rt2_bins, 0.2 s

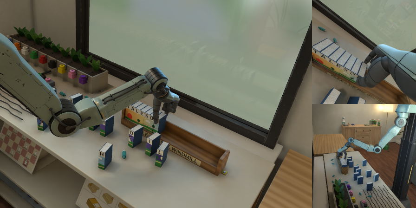R 708 -207 875, 1 2 -100, 100 -1 1, 36, tips 19 18 149, 19 94 150, 8 54 76, -14 52 67. Base. Camera -247 -746 1591, 73 44 -52, 57 -81 12

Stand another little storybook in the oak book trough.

0 127 130 144 128 128 128 169 128 126 128 128 130 128 128 128 128 128 128 128 128 128 128
